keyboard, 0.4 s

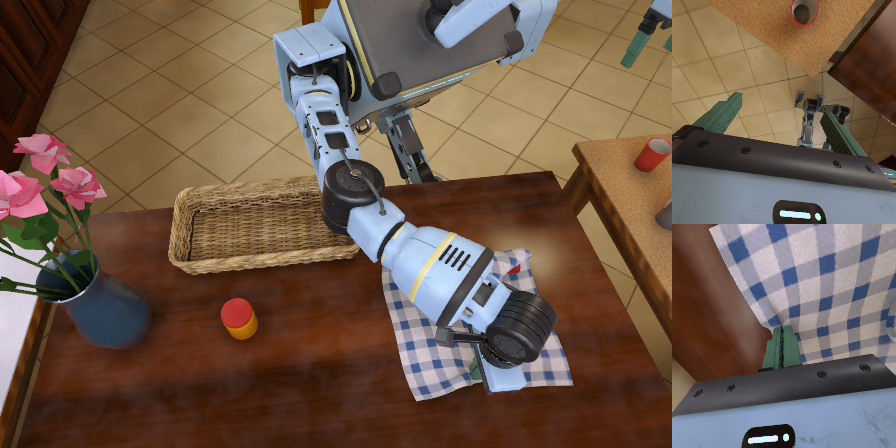R 234 746 198, -1 100 -1, -8 1 100, 3. L 622 508 757, 0 100 0, -90 0 -44, 110. Base. Camera 760, -1 83 56, 100 2 0

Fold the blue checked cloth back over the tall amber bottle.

R> r6 w2 z3
